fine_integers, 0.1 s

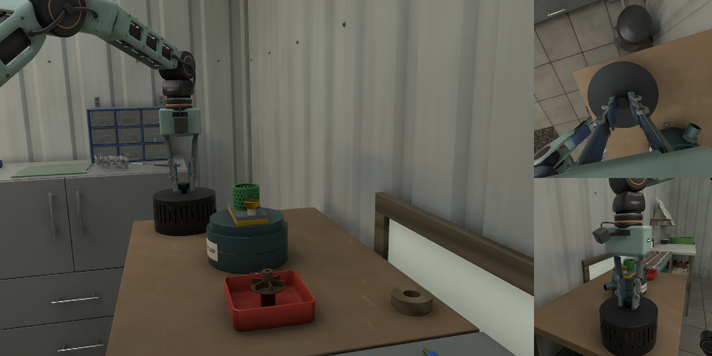R 451 444 110, 0 0 -100, 100 -1 0, 24. Camera 409 -653 326, 22 96 -19, 97 -23 -2
45089,44416,11016,22348,22066,24,2430

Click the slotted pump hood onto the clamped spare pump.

45111,44370,11568,22336,22069,44,0
